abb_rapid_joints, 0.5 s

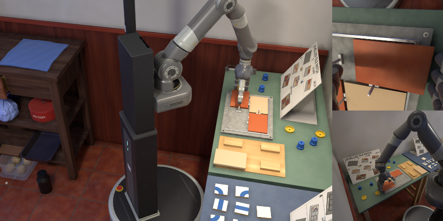R joints 5 37 14 114 -38 47 -39, 516 16 57, -11 -16 -98, 56 80 -19, 152, tips 0 -89 177, 30 87 179, 0 87 179, -30 87 179. Torso joints 824. Base. Camera -595 -1476 1390, 31 71 -63, 92 -40 1
MoveAbsJ [4.7,36.7,13.7,114.2,-38.0,47.0,-39.0], vmax, fine, tool0;
g_MoveTo 152.3;
Set_thumb [0.0,-88.9,177.1];
Set_index [30.3,86.8,178.7];
Set_middle [0.0,87.0,178.8];
Set_ring [-30.3,86.9,178.8];
Set_torso [823.9];
Set_base [0.0,0.0,0.0];

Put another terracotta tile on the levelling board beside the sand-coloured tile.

MoveAbsJ [3.9,36.2,12.3,114.6,-39.7,49.9,-39.4], vmax, fine, tool0;
Set_thumb [0.0,-89.6,176.6];
Set_index [30.3,87.3,177.9];
Set_middle [0.0,87.4,177.9];
Set_ring [-30.3,87.3,178.0];
Set_base [0.2,0.0,0.0];
